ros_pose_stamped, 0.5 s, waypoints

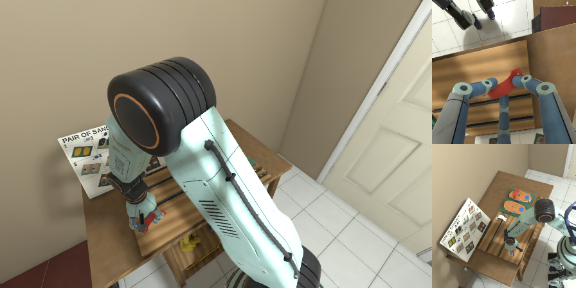R 409 39 100, -1 -1 -100, 88 47 -1, 32, tips 0 -22 146, 23 13 147, -20 12 147. Base. Camera 23 142 737, 46 -61 -65, -80 -60 0
pose: {position: {x: 0.4089, y: 0.0395, z: 0.1005}, orientation: {x: -0.513, y: -0.858, z: 0.004, w: 0.001}}
gripper: {position: 0.0316}
thumb: {thumb_x: 0.0000, thumb_y: -0.0216, thumb_z: 0.1463}
index: {index_x: 0.0228, index_y: 0.0128, index_z: 0.1469}
middle: {middle_x: -0.0204, middle_y: 0.0120, middle_z: 0.1475}
base: {forward: 0.0000, left: 0.0000, turn_left: 0.000}

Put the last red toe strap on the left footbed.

pose: {position: {x: 0.4380, y: -0.1479, z: 0.1005}, orientation: {x: -0.571, y: -0.821, z: 0.006, w: 0.001}}
gripper: {position: 0.0289}
thumb: {thumb_x: 0.0000, thumb_y: -0.0195, thumb_z: 0.1459}
index: {index_x: 0.0231, index_y: 0.0129, index_z: 0.1470}
middle: {middle_x: -0.0189, middle_y: 0.0094, middle_z: 0.1471}
base: {forward: 0.0000, left: 0.0002, turn_left: 0.000}
